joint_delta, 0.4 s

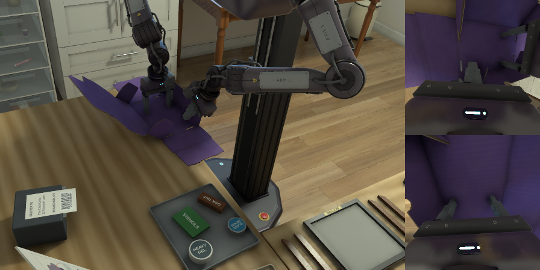R joints 66 21 -111 97 -63 -26 68, 330 -50 815, 0 -1 -100, 99 11 0, 79. L joints -15 48 -42 122 -24 -43 87, 280 77 846, 28 -40 -87, -1 -91 41, 0. Torso joints 843. Base. Camera 788 1008 1623, -41 -66 -63, -88 48 7

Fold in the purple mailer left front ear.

R493496494487510500490501 L499453421479613467412501
